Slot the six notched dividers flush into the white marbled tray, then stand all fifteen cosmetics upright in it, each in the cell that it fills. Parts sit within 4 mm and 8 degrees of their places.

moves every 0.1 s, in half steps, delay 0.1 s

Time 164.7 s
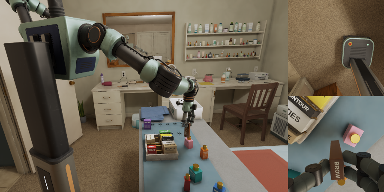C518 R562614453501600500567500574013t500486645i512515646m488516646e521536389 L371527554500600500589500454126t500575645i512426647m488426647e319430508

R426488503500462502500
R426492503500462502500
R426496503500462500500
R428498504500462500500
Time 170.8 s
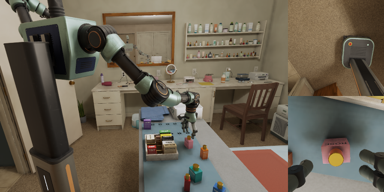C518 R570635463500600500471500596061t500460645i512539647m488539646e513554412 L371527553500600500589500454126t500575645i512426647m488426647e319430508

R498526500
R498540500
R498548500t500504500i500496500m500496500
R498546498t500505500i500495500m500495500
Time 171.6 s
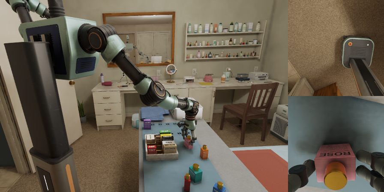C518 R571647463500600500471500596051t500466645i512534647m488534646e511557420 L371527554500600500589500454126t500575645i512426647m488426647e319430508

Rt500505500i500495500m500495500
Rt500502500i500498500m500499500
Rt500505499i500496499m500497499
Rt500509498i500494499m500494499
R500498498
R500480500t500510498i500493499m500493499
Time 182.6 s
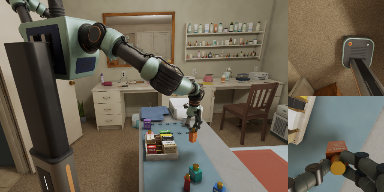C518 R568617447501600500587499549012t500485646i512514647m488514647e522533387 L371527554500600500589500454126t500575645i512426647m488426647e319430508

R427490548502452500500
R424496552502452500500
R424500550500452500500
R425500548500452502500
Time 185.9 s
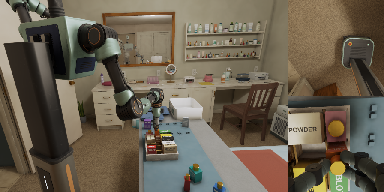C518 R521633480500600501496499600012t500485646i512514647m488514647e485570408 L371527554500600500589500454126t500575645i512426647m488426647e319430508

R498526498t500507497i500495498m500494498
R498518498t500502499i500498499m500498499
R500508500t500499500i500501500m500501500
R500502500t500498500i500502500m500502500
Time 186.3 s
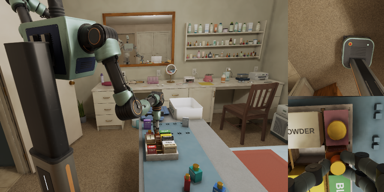C518 R521638480499600501496499600012t500485646i512514647m488515647e484571409 L371527554500600500589500454126t500575645i512426647m488426647e319430508

Rt500497500i500504500m500503500
Rt500496500i500505500m500504500
R498500498t500496500
R498486498t500498500
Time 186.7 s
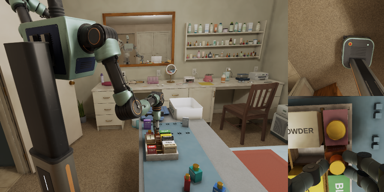C518 R521638480499600501496499600019t500481646i512517647m488518647e484571410 L371527554500600500589500454126t500575645i512426647m488426647e319430508

R498468500t500497500i500503500m500503500
R496464507t500490500i500510500m500510500
R492468521
R484478546500502500500
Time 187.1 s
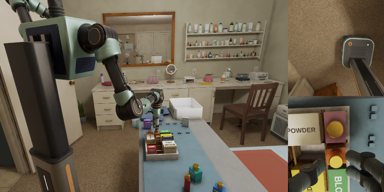C518 R520633481499600501496499600029t500476646i512522647m488522647e485570409 L371527554500600500589500454126t500575645i512426647m488426647e319430508

R476486569500504500500
R468494585500506500500
R465498589500506500500
R467502589498506498500
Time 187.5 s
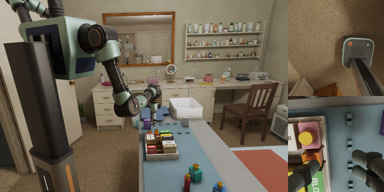C518 R516629495499600501499499600043t500470646i512529647m488529647e479573423 L371527554500600500589500454126t500575645i512426647m488426647e319430508

R467508589498506498500
R468514587500506500500
R472518578500506500500
R479524555
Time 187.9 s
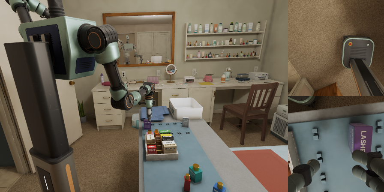C518 R508631517500600500504500600043t500470646i512529647m488529647e472570448 L371527554500600500589500454126t500575645i512426647m488426647e319430508

R486524536502502498500
R493516515
R500506502
hold
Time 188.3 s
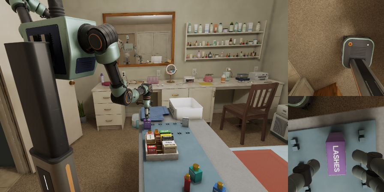C518 R506634524500600500506500600043t500470646i512529647m488529647e471569452 L371527554500600500589500454126t500575645i512426647m488426647e319430508

hold
hold
hold
hold
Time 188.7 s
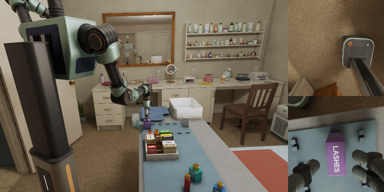C518 R506635524500600501506499600043t500470646i512529647m488529647e471569452 L371527554500600500589500454126t500575645i512426647m488426647e319430508

hold
hold
R502514498
R502526498498502500500t500505500i500495500m500495500
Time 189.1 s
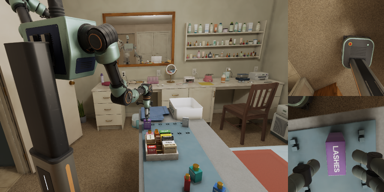C518 R506635524500600501506499600043t500470646i512529647m488529647e471569452 L371527554500600500589500454126t500575645i512426647m488426647e319430508

R500528498t500506500i500494500m500494500
R498526498t500506500i500494500m500494500
R500518498t500506500i500494500m500494500
Rt500506500i500494500m500494500
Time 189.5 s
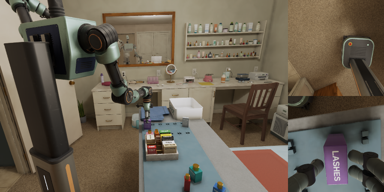C518 R506640524500600499506501600031t500476646i512524647m488524647e471568453 L371527554500600500589500454126t500575645i512426647m488426647e319430508

Rt500506500i500494500m500494500
Rt500502499i500498499m500498499
Rt500505498i500496498m500496498
Rt500509496i500494497m500493497
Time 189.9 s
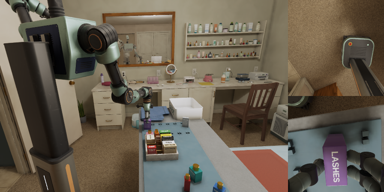C518 R506641524500600500506500600026t500478646i512521647m488521647e472568453 L371527554500600500589500454126t500575645i512426647m488426647e319430508

Rt500510497i500493498
R500496498t500510497m500493498
R500480498
R499462496
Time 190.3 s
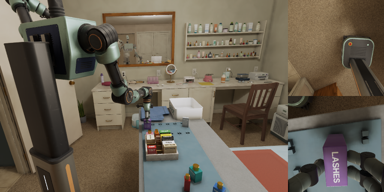C518 R506640524500600500506500600024t500479646i512520647m488520647e472568453 L371527554500600500589500454126t500575645i512426647m488426647e319430508

R500446490500506500500
R504442482500512500500
R508442473500520500500
R510448461500526502500
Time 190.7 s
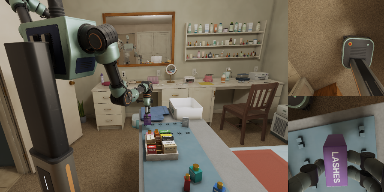C518 R507627520501600500515500599024t500479645i512521647m488520647e471570449 L371527554500600500589500454126t500575645i512426647m488426647e319430508

R514452450500536502500
R516456440500546500500
R520462431500552500500
R522468425500554500500
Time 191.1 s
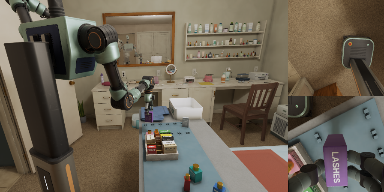C518 R510618510500600500541500591024t500479645i512521647m488520647e472572442 L371527554500600500589500454126t500575645i512426647m488426647e319430508

R521476427500554500500
R520482424500556500500
R520486422500558500500
R522490423500558502500
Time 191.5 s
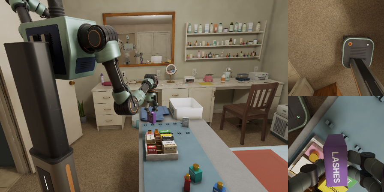C518 R514612494501600501574499567024t500479645i512521647m488520647e480573426 L371527554500600500589500454126t500575645i512426647m488426647e319430508

R522496423500558502500
R522502425500558500500
R522506425500558500500
R521510429500554500500
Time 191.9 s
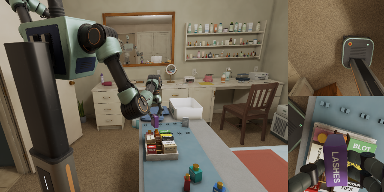C518 R518611478500600501595499530024t500479645i512521647m488520647e491567406 L371527554500600500589500454126t500575645i512426647m488426647e319430508

R515516446500540500500
R507520465500526502500
R503528484500514502500
R499536496
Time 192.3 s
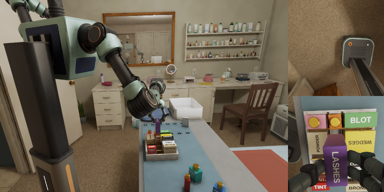C518 R521615468500600500600500504024t500479645i512521647m488520647e500558391 L371527553500600500589500454126t500575645i512426647m488426647e319430508

R498548500
R498554500
R498550498
R498540498
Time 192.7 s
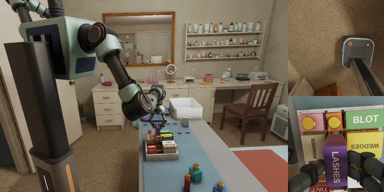C518 R521626468499600500600501503024t500479645i512521647m488520647e493562393 L371527554500600500589500454126t500575645i512426647m488426647e319430508

R500522498
hold
R498502498500500498500
R498502498
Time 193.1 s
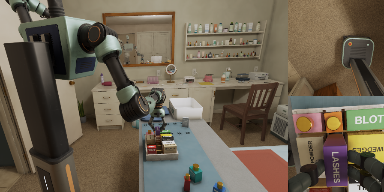C518 R521629468500600500600500503024t500479645i512521647m488520647e492563394 L371527554500600500589500454126t500575645i512426647m488426647e319430508

hold
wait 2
R498502500
R498506500500498500500
R498510500
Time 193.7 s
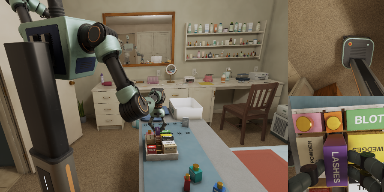C518 R521629468500600500600500503024t500479645i512521647m488520647e491564394 L371527554500600500589500454126t500575645i512426647m488426647e319430508

R498512500
R498512500
R500512498
R500512498
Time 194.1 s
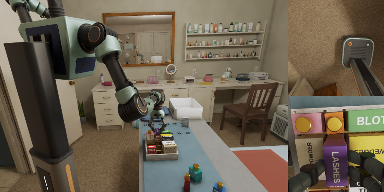C518 R521631468500600500600500504024t500479645i512521647m488520647e490565395 L371527554500600500589500454126t500575645i512426647m488426647e319430508

hold
hold
hold
R498512498500500498500
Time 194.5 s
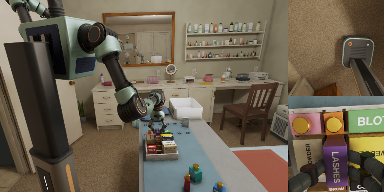C518 R521633468500600500600500504024t500479645i512521647m488520647e489565395 L371527554500600500589500454126t500575645i512426647m488426647e319430508

R498524498
R498530498502500498500
R498526498t500507498i500494499m500495499
R498518498t500502499i500498499m500498499
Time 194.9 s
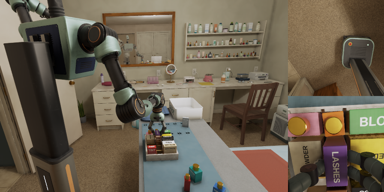C518 R521637468501600501600499504024t500479645i512521647m488520647e487566396 L371527554500600500589500454126t500575645i512426647m488426647e319430508

Rt500499500i500501500m500501500
R500502500t500498500i500502500m500502500
Rt500497500i500503500m500503500
Rt500496500i500504500m500504500
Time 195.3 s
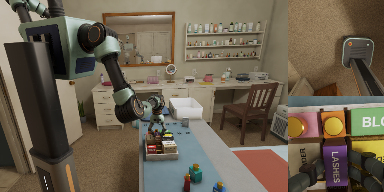C518 R521639468501600501600499504028t500477646i512522647m488522647e486566396 L371527554500600500589500454126t500575645i512426647m488426647e319430508

R498498498t500496500i500504500m500504500
R498482498
R502464498500498500500t500501500i500499500m500498500
R518464502500488500500t500506499i500495499m500495499
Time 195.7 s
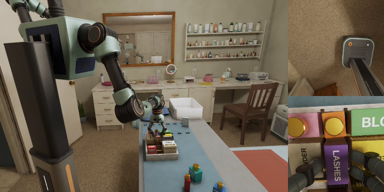C518 R521637468501600501600499504036t500473646i512526647m488526647e487566396 L371527554500600500589500454126t500575645i512426647m488426647e319430508

R536474505500476500500t500503500i500497500m500497500
R557484510500462502500t500504499i500497499m500497499
R575490513500450502500t500499500i500500501m500501500
R583494515500444500500i500501500
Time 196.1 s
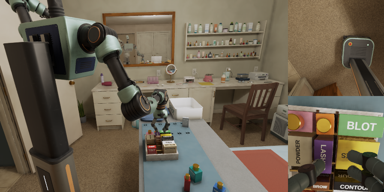C518 R528631469501600501598499520029t500477645i512523647m488523647e495563397 L371527554500600500589500454126t500575645i512426647m488426647e319430508

R583498515500444500500i500501500m500501500
R585500515500442500500
R583500515498442498500
R583502515500440498500
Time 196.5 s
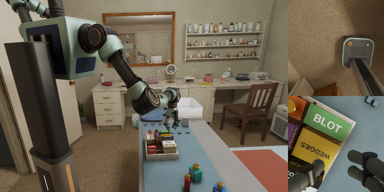C518 R549630473500600501578500563030t500476645i512523647m488523646e506560408 L371527554500600500589500454126t500575645i512426647m488426647e319430508

R581506515500442500500
R581508515500444498500
R576510516500446498500
R559514510498458498500
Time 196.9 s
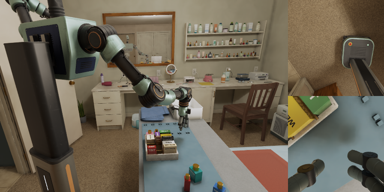C518 R567631476500600501545499589030t500476645i512523647m488523646e512556423 L371527554500600500589500454126t500575645i512426647m488426647e319430508

R540516506498470498500
R518512502500484498500
R504504499
hold
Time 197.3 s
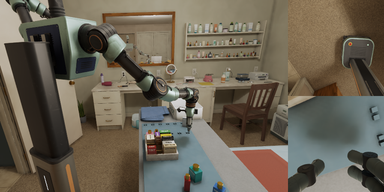C518 R574633478500600500528500596030t500476645i512523647m488523646e514554429 L371527554500600500589500454126t500575645i512426647m488426647e319430508

hold
hold
R498502500
hold
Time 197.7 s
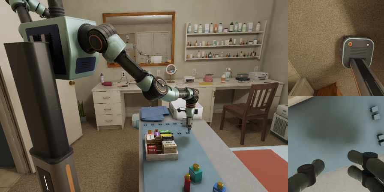C518 R575633478500600500528499596030t500476645i512523647m488523646e514554429 L371527554500600500589500454126t500575645i512426647m488426647e319430508

R496502501
hold
hold
R498500498
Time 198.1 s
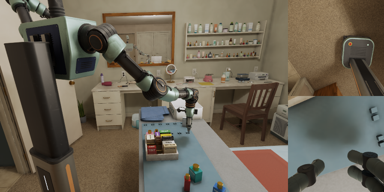C518 R574634478500600500528500596030t500476645i512523647m488523646e514554429 L371527554500600500589500454126t500575645i512426647m488426647e319430508

hold
B503501500
B512504500
B524509499
B536513498
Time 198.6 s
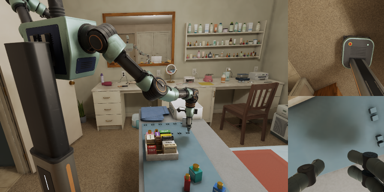C518 R574633479501600501528499596030t500476645i512523647m488523646e515554431 L371527554500600500589500454126t500575645i512426647m488426647e319430510

B545517498
B553519498
B557521498
B554520497
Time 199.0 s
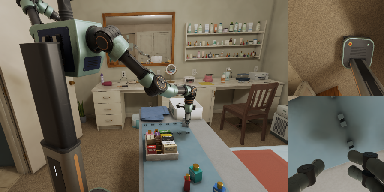C518 R577633498500600501528499596030t500476645i512523647m488523646e517554450 L375527575500600500589500454126t500575645i512426647m488426647e323430530

B551519497
R498498491500500500500 B545516498
B537513499
B525509499
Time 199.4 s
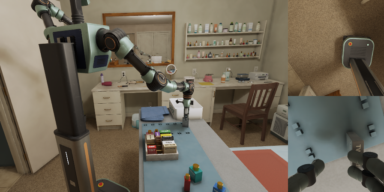C518 R581634521500600500529500596030t500476645i512523647m488523646e520554473 L379527600500600500588500453126t500575645i512426647m488426647e326430554

B513505499
hold
hold
hold
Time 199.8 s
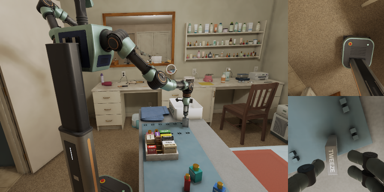C518 R582634529500600499529500596030t500476645i512523647m488523646e521554480 L380528608500600499588500453126t500575645i512426647m488426647e327430561

hold
hold
hold
hold
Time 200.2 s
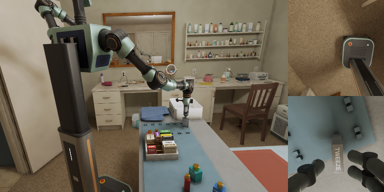C518 R582633527500600500529500596030t500476645i512523647m488523646e521554480 L380527606500600500588500453126t500575645i512426647m488426647e328430561

hold
hold
R499502496
R499514496
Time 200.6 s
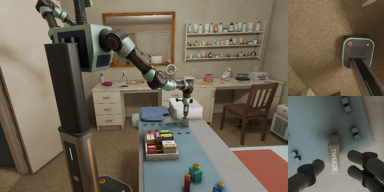C518 R582633528500600500529500596030t500476645i512523647m488523646e521554480 L380527606500600500588500453126t500575645i512426647m488426647e327430561

R499528494t500504500i500496500m500496500
R499534496i500495500
R498530498t500504500i500495500m500496500
R498518498t500504500i500495500m500495500
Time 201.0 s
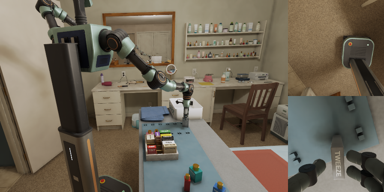C518 R582639527500600500529500596024t500479645i512520647m488520646e521554483 L380527607500600500588500453126t500575645i512426647m488426647e327430561

R498508498t500504500i500495500
Rt500504500i500495500m500495500
Rt500504500i500495500m500495500
Rt500499500i500498500m500495500
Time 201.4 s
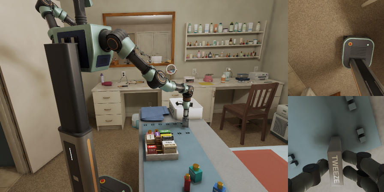C518 R582641527500600500529500596016t500483645i512515647m488516646e521554484 L380527606500600500588500453126t500575645i512426647m488426647e327430561

Rt500502499i500498499m500499499
Rt500506497i500496498m500497498
R498498498t500510497i500494498m500496498
R498480498t500509497m500495498
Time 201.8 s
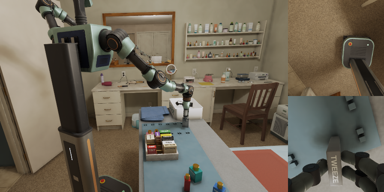C518 R582641527500600500529500596014t500483645i512514646m488514646e521554484 L380527607500600500588500453126t500575645i512426647m488426647e327430561

R496460497i500494498
R484452499502496500500m500494498
R469450502502492500500
R450452504500488500500
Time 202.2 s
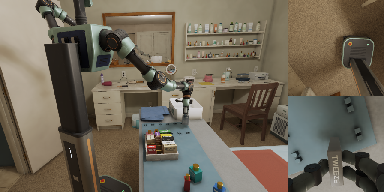C518 R580632527500600501527499596013t500484645i512514647m488515646e520555475 L380527607500600500588500453126t500575645i512426647m488426647e327430561

R434456505500482500500
R415462507500476500500
R398466510500472502500
R392470510500470502500
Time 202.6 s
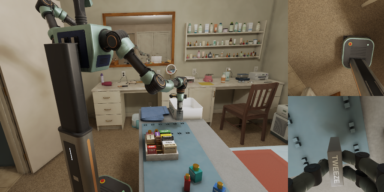C518 R567624528501600500516499599013t500484645i512514647m488515646e517558466 L380527606500600500588500453126t500575645i512426647m488426647e327430561

R392474510500468500500
R392480510500468500500
R387484512500468502500
R389486512500470502500
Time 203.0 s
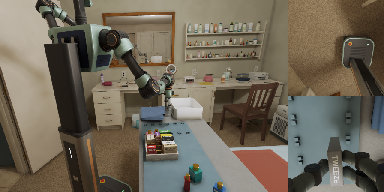C518 R544618531501600500492500600013t500484645i512514647m488515646e507563459 L380527606500600500588500453126t500575645i512426647m488426647e327430561

R388488510500470502500
R390492510500470502500
R387494512500468500500
R390496510500468500500
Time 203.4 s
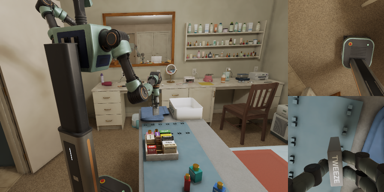C518 R520615534500600500470500595013t500484645i512514647m488515646e489571461 L380527607500600500588500453126t500575645i512426647m488426647e327430561

R396498509500470500500
R417500507500478500500
R440500504500484502500
R471502500500490502500
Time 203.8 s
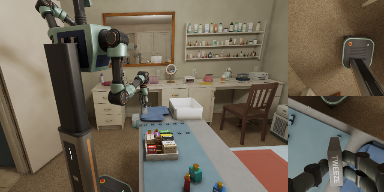C518 R499614536501600501451500587013t500484645i512514647m488515646e461575468 L380527607500600500588500453126t500575645i512426647m488426647e328430561

hold
R502502498500500500500
R502502498
hold
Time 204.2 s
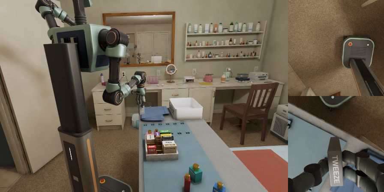C518 R495614537500600500447500585013t500484645i512514647m488515646e455574470 L380527607500600500588500453126t500575645i512426647m488426647e328430562

hold
hold
R501502496
hold
